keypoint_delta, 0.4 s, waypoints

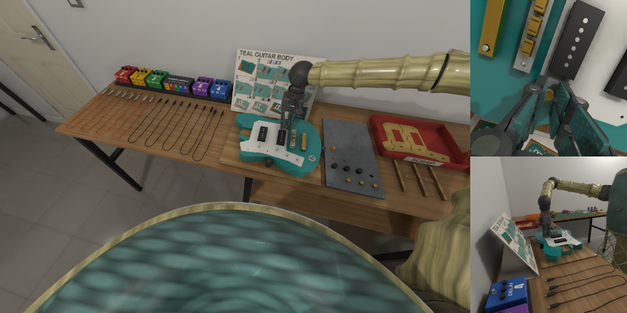R 233 548 574, 0 100 0, -98 0 19, 15. Base. Head 7 55. Camera 637, 0 82 57, 100 0 0

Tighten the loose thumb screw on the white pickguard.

R501507500485500507514500492 B500500500 E500500
